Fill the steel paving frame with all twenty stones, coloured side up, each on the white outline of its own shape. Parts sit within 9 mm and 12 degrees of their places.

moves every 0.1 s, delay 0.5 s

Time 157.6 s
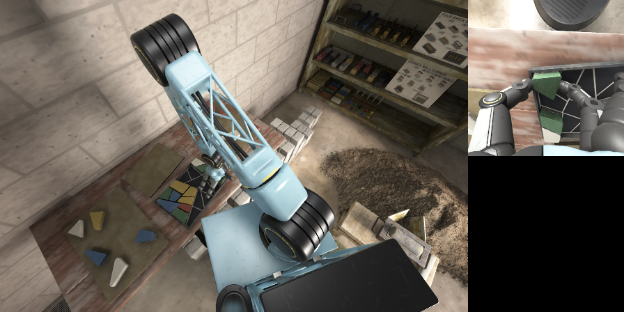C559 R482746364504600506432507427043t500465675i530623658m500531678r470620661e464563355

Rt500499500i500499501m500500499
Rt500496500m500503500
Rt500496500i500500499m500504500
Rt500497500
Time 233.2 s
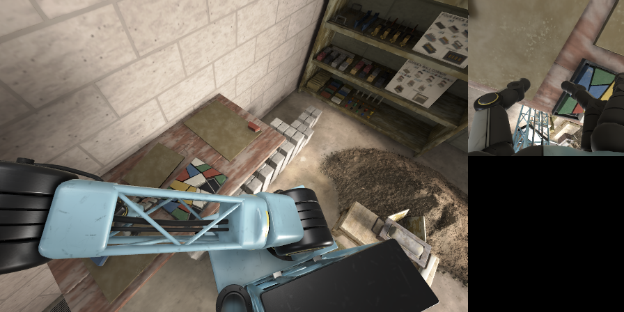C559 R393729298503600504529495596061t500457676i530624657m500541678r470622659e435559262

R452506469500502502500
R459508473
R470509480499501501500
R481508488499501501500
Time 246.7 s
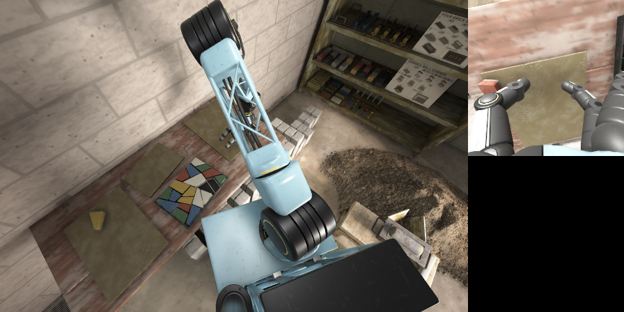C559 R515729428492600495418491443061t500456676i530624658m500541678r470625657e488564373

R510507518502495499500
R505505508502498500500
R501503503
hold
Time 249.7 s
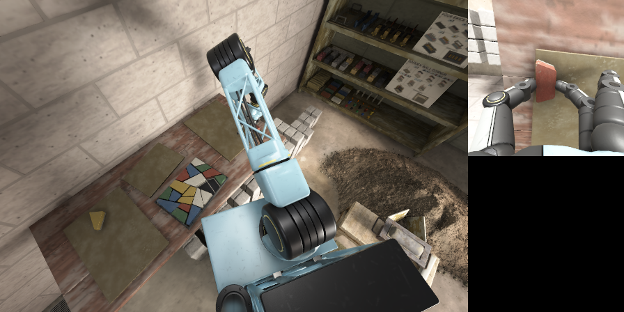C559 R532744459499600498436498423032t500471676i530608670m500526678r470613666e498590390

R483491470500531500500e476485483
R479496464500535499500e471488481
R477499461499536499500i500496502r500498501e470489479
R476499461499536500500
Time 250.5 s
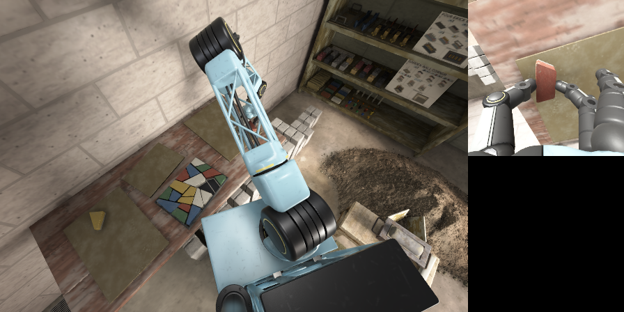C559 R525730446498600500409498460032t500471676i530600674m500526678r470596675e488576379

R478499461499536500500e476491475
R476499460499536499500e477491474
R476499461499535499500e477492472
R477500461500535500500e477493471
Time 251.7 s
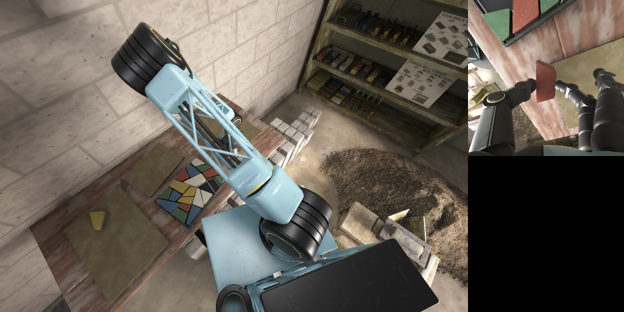C559 R496730397499600502460498592032t500471676i530597676m500526678r470595676e455565346

R485501474499525500500
R491501487500514500500
R495501492500508500500
R496501492499508500500
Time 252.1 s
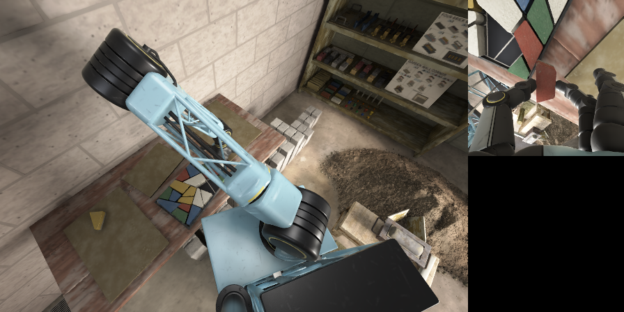C559 R485730378501600503521497598032t500471676i530597676m500526678r470595676e449561333

R496501492500508500500
R496501493500508500500
R496502491500508500500e511493510
R496502491500508501500e528484527
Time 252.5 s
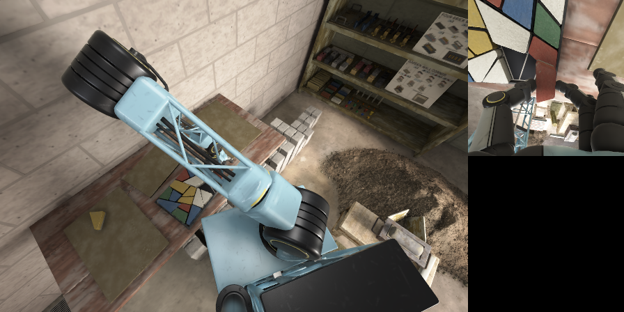C559 R478731367502600502556497583032t500471676i530597676m500526678r470594676e446558325

R494502491500511501500e538482537
R492503488500515500500e532487532
R493504488500513500500e517495519
R496503492499507500500e508501510
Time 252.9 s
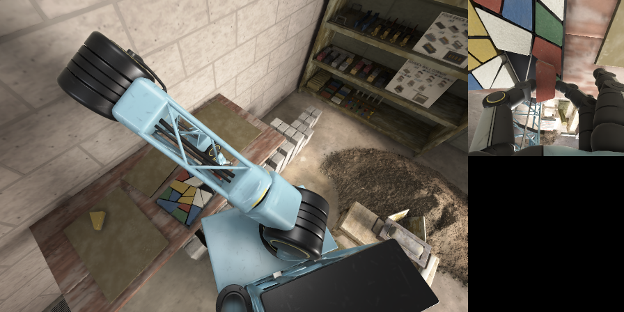C559 R476732363502600502565497576032t500471676i530597676m500526678r470594676e446558324

R499502498e504501506
R501500500e503500503
R500499500500500501500e502500501
Re502499501
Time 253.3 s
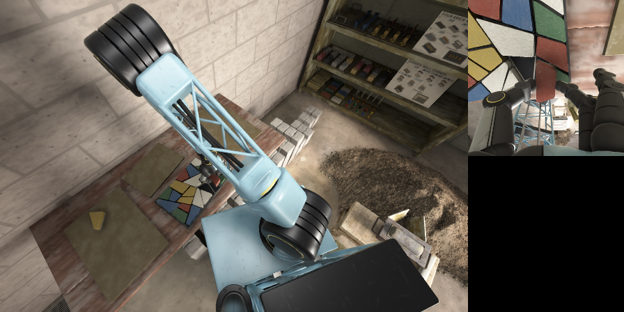C559 R473733359502600502578497563032t500471676i530597676m500526678r470594676e457552336

hold
hold
hold
R501501500501501499500e499501500
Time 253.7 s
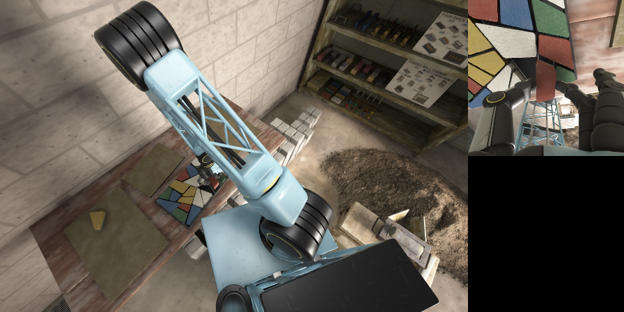C559 R472735357502600501581498558032t500471676i530597676m500526678r470594676e459552338

R502502501501501498500e498503500
R501504501e495505499
R501506501501500499500e493507499
R501508500e492509500
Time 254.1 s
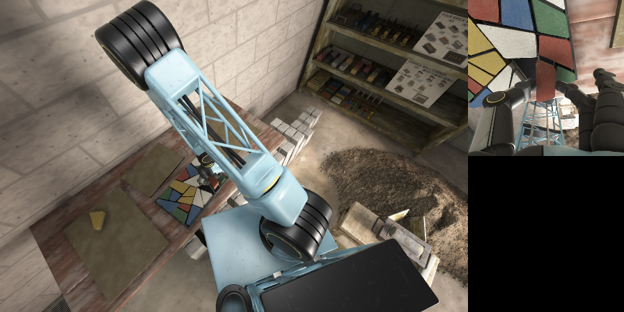C559 R472734357502600501582498558032t500471676i530597676m500526678r470594676e459552339

R500508500501500499500e491510498
R499508500504500495500e482512486
R498508499507500491500e472514472
R496507497508500490500
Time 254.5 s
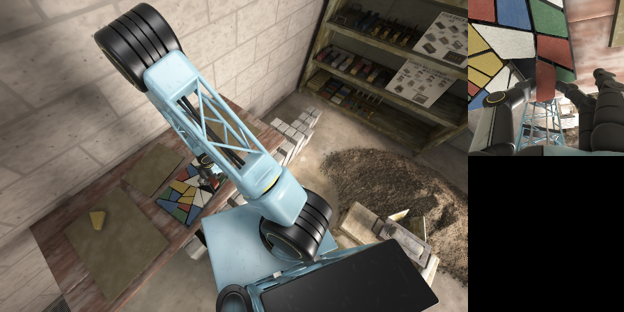C559 R473736357503600502582496557032t500471676i530597676m500526678r470594676e458553339

R497506497508500490500
R498504499507499491500
R499504499505499493500
R499502499503500495500
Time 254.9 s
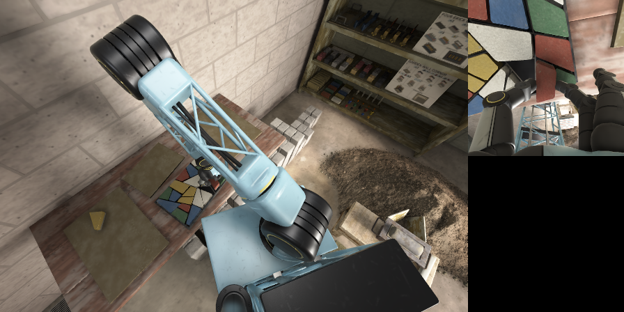C559 R473740357507600505582492557032t500471676i530597676m500526678r470594676e453558336

R500501500502500497500
hold
hold
hold
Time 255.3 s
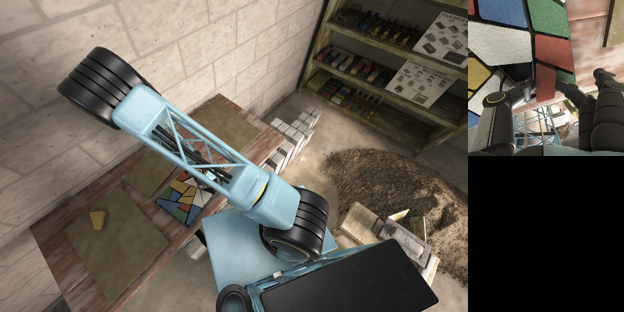C559 R472743357521597515579474555032t500471676i530597676m500526678r470594676e441564322

hold
hold
Rt500512497i500499500m500482494
R500500500t500504499m500494498
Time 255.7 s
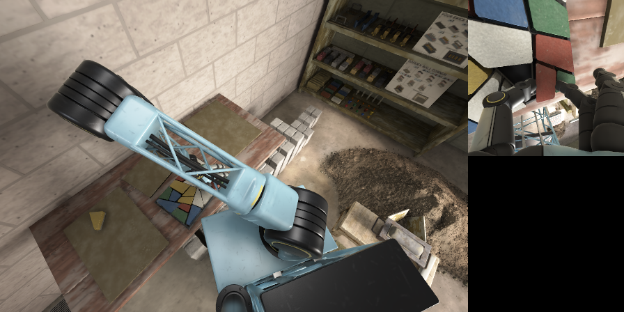C559 R472744357525595518578469555032t500471676i530597676m500526678r470594676e438567318

Rt500499500i500501500m500501500
Ri500501500
Rt500499500
Ri500501499m500501500r500502499
Rt500497500m500504500
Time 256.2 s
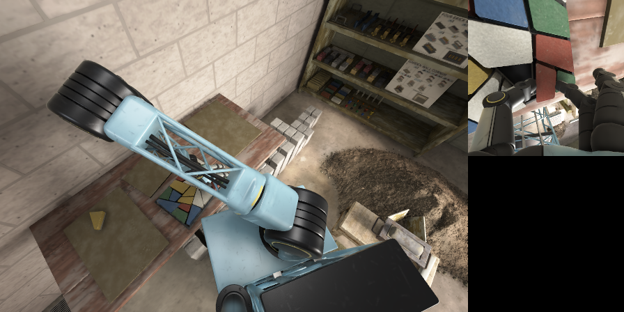C559 R472744357525595518578469555033t500470676i530596676m500526678r470594676e438567318

Rt500497500
Ri500503499r500503499
Ri500514492r500515492
Ri500516490r500519489
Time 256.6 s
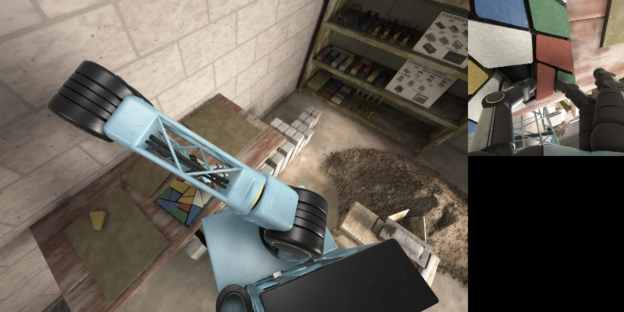C559 R472744357525595518578469555036t500469676i530597676m500528678r470595676e437567318

Ri500516490r500516490
Ri500514490r500514489
Ri500510492r500510492
Rr500507494
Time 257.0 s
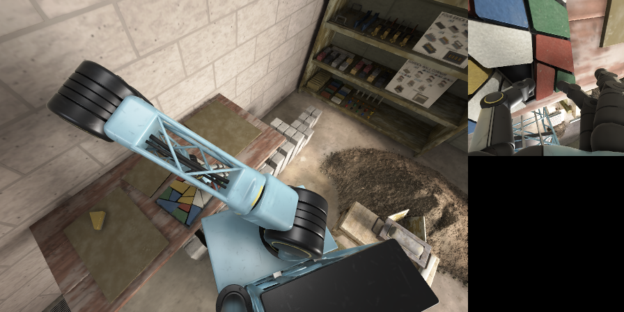C559 R472744357525595518578469555042t500466676i530600674m500532678r470598675e437567318

R500498500t500498500i500503497m500502500
R500491500t500495500m500505500
R499483499t500492500m500508500r500501499e509482496
R492475497500497501500t500490500m500510500
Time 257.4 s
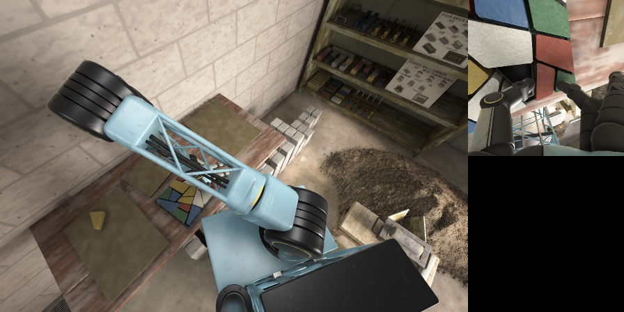C559 R472744357525595518578469555042t500466676i530620661m500532678r470619662e438567318

R481469493499494501500t500488500m500511500
R466473486498490502500t500488500m500512500
R452484482498487502500t500488500m500512500
R442493479497485502500t500488500m500511500
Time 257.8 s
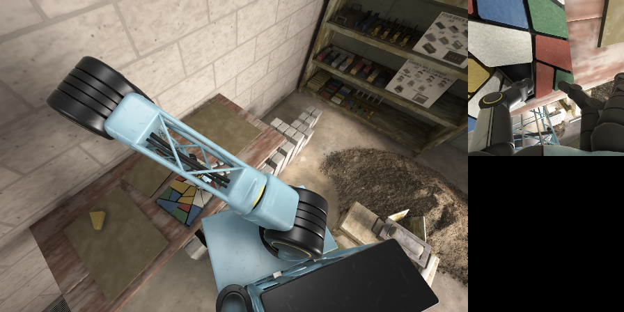C559 R472741357525595519578469555048t500463676i530624657m500535678r470624658e439565318

R439498477497485502500t500487500m500511500e502495496
R440500479497485503500t500487500m500511500
R440501479497485503500t500489500m500510500
R439501477496485502500
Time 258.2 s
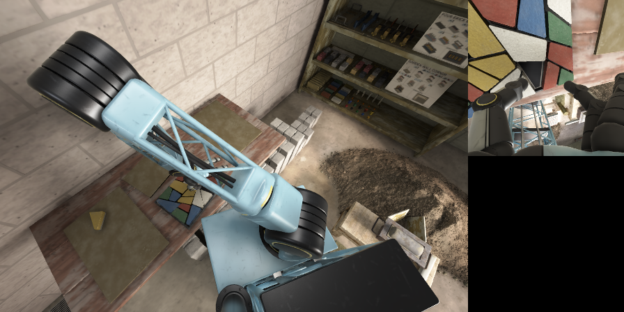C559 R460730352521596519572472563074t500451676i530624657m500548678r470624657e445553313

R438500477496485502500
R439500479496485503500e497509511
R440501478496485503500e496513514
R439501478496485502500
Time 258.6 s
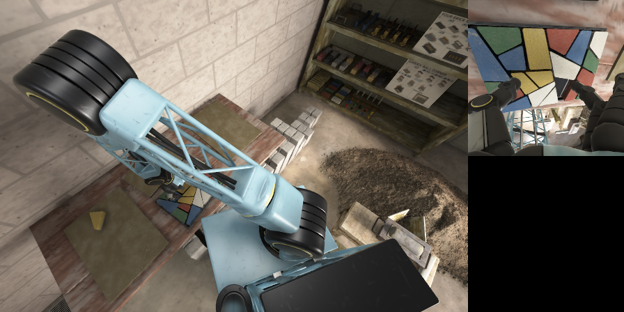C559 R434729343514597520556476579103t500436676i530624657m500562678r470624657e445550309

R439501478496485502500
R439501478496485502500
R439500479496485502500e490524513
R439500479496485501500e489528514
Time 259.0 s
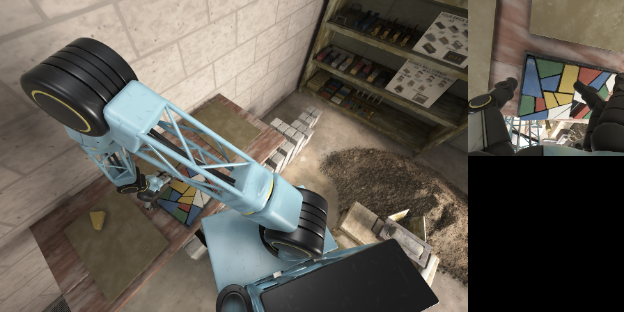C559 R411729334508598518540481590111t500432676i530624657m500566678r470624657e444553312

R439501479496485501500
R439502478496485501500
R440503478496485501500
R443505480496486501500
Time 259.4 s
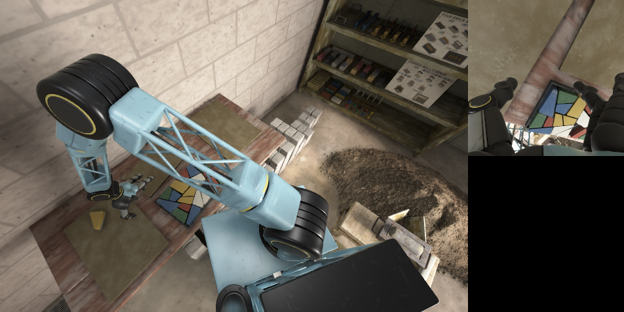C559 R381729323502599513515487598112t500431676i530624657m500566678r470624657e440561316

R448508482496487501500e483545499
R460510485497489501500e486540498
R472510490498491501500e490531497
R485506494499495501500
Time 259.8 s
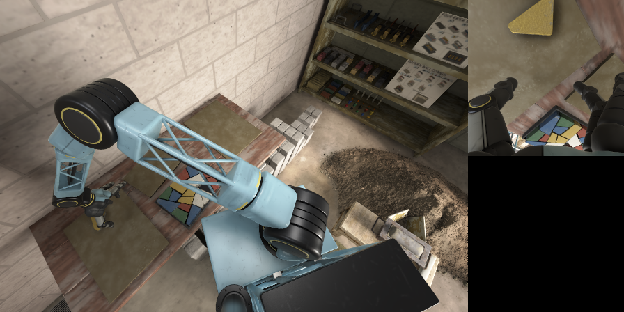C559 R354729313501600507493493599112t500431676i530624657m500566678r470624657e434575320

R494504498
R499502499
hold
R500499500500499500500
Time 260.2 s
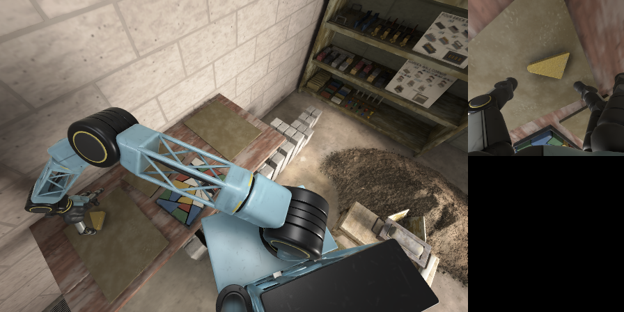C559 R335733306500600502475498597112t500431676i530624657m500566678r470624657e427594319

hold
hold
R501505502t500504500m500499500
R501511503t500507500m500496500
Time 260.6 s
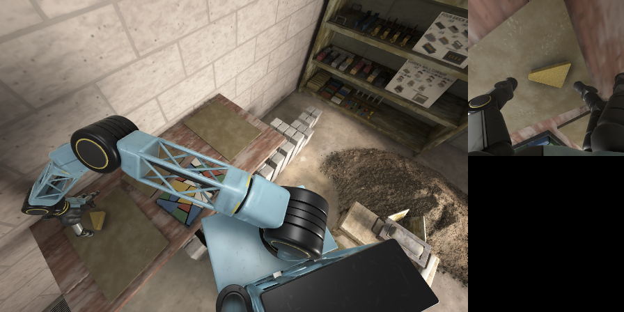C559 R331734305500600502472498596112t500431676i530624657m500566678r470624657e425599318

R500516502
R500518501t500503500m500496500
R501515500m500496500
R500510500m500496500
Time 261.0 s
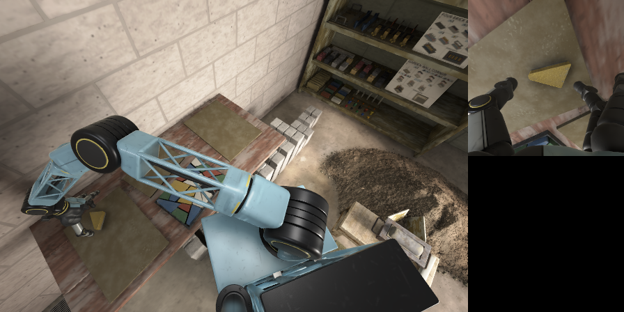C559 R331734305500600501471499596112t500431676i530624657m500566678r470624657e425599318

R500505500t500502500m500495500
R500503500t500503500m500495500
Rt500504500m500495500
Rm500495500
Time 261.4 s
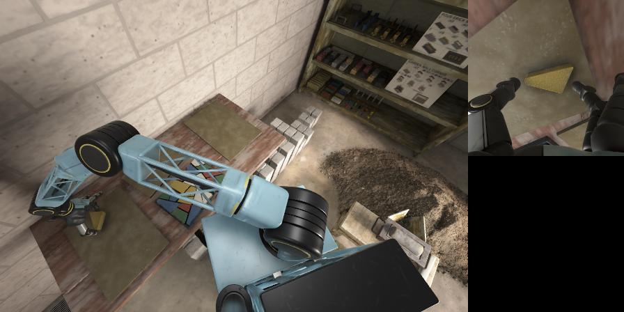C559 R331741306500600501471499596102t500437676i530624657m500562678r470624657e424604318

Rt500503500m500495500
Rt500503500m500495500
Rt500503500m500500499
Rt500503500m500501500
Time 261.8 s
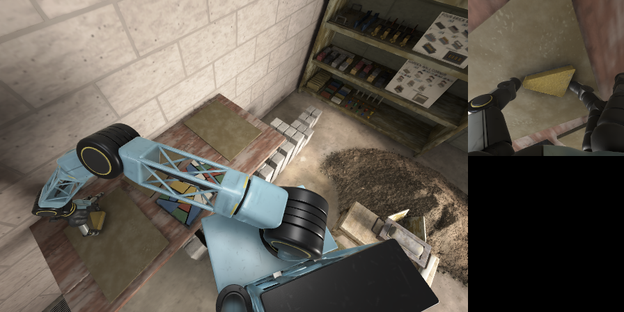C559 R331744306500600501471499596096t500438676i530624657m500557678r470624657e424606317

Rt500502500m500495500
Rt500508500i500495505m500484499r500495505
Rt500514499i500493506m500476497r500493506
Rt500516498i500493506m500476496r500493506
Rt500518498i500490508m500475496r500492506
Ri500494505m500474496r500492506
R501495500i500496503r500492506
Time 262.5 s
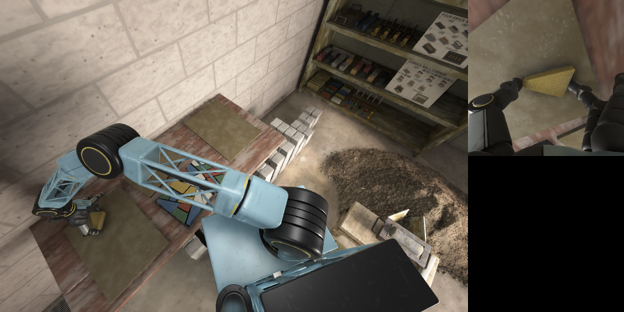C559 R331744306500600501471499596087t500443676i530624657m500553678r470624657e423606317

R501488500i500497502r500492505
R501479501r500492505
R503472501500499500500
R511472504500498500500i500498501r500494503e510473510
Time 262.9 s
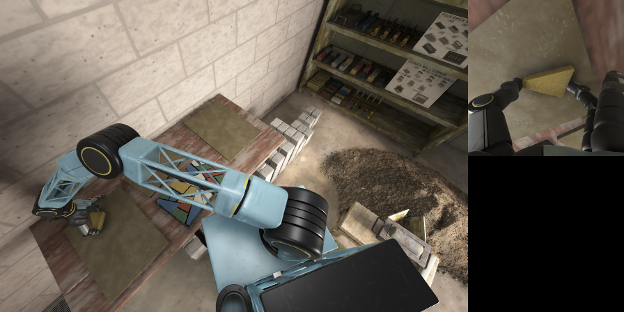C559 R331744306500600501471499596083t500444676i530615665m500550678r470618663e423606317

R525480508500496500500e514470517
R540489514500495500500i500498501r500496502
R553494517500494500500i500496502r500495502
R560497519500493499500
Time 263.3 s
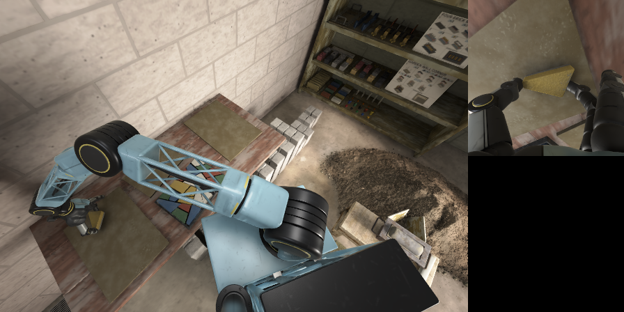C559 R331741306500600502471498596082t500444676i530609670m500550678r470607670e424602318

R563498520499493499500i500496502r500496502e526468525
R563499521499493499500i500496502e527471525
R563499521500493499500e527472521
R563498520500493499500i500496502r500499500
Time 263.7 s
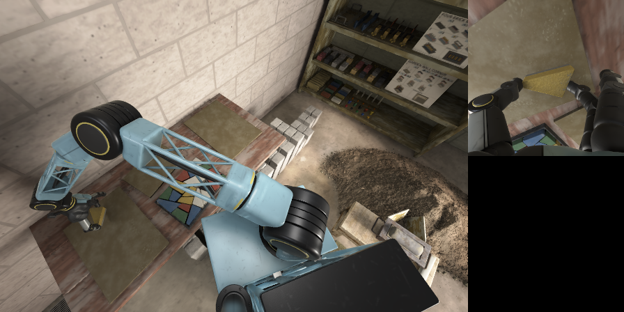C559 R341731309499600502466498594082t500444676i530606671m500550678r470600674e430589323

R563499520500493499500
R562499521499493499500
R562499521499493499500e525479515
R563499521500493499500i500498501e524480512
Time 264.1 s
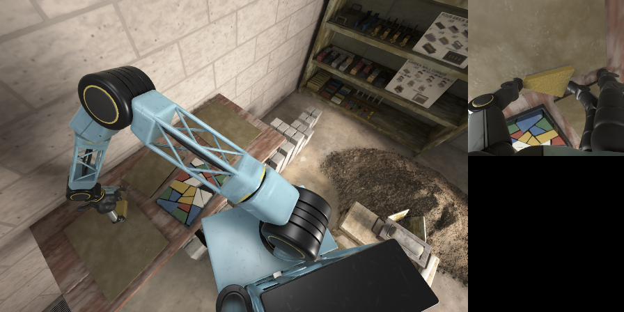C559 R368730318499600502456498590082t500444676i530601674m500550678r470596676e441573333

R563499520500493499500e523481509
R562499519500493500500e521483507
R562499520500493500500
R563500520500493499500
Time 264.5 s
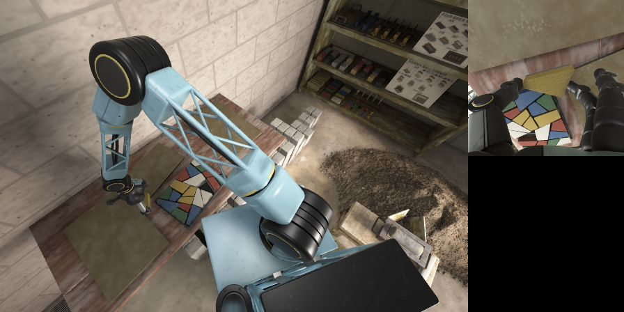C559 R395730327499600502447498585082t500444676i530598675m500550678r470594676e452562339

R562501520500493499500
R557502519500493499500
R549503515500494499500
R541504513500495499500
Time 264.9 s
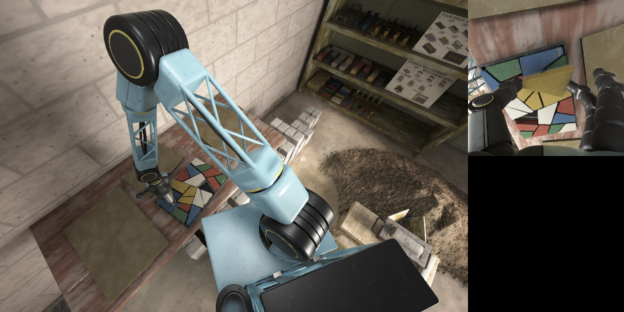C559 R421730336498600501438498578082t500444676i530597676m500550678r470594676e462553343

R534505511501496499500
R528507510501497499500
R518506506501498499500
R509503503
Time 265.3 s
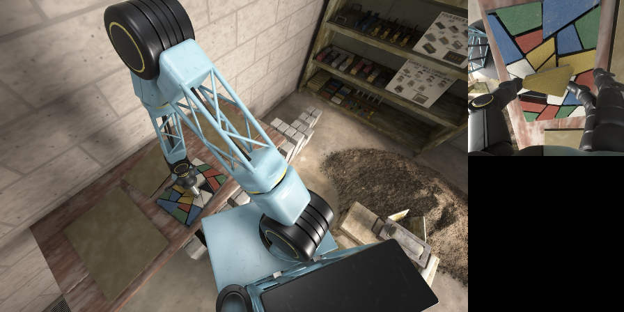C559 R448731344498600501429498571082t500444676i530596676m500550678r470594676e464548340

R503501501
hold
hold
hold
